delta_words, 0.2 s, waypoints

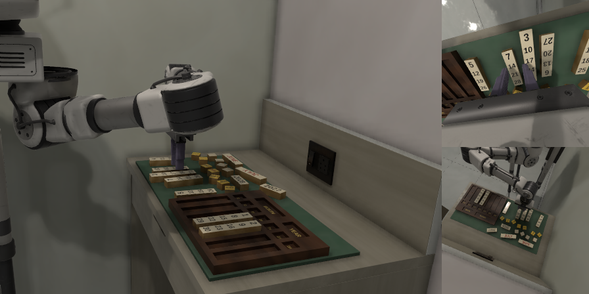R -95 368 1101, 0 100 -1, -37 1 93, 30. Camera 437, 1 28 96, 100 -5 0

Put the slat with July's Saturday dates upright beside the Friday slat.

R left 11 down 10 away 26 tipaway 0
